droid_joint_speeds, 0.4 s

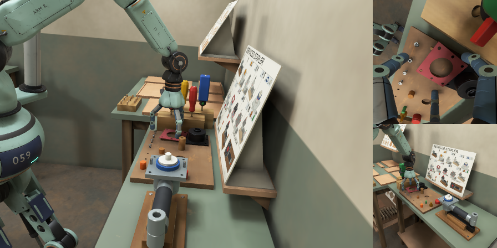R joints -40 42 93 -8 40 30, 396 352 55, 0 -1 -100, 96 27 0, 116, tips 0 -65 146, 58 33 146, -58 33 147. Torso joints 279. Base. Camera 747 -571 466, -28 89 -37, 94 33 8

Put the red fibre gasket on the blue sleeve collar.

[0.06, -0.14, -0.03, 0.03, 0.16, -0.10, 0.33, 0.000, 0.028, 0.000, -0.020, -0.011, 0.000, 0.020, -0.009, 0.000, 0.000, 0.000, 0.000, 0.000]
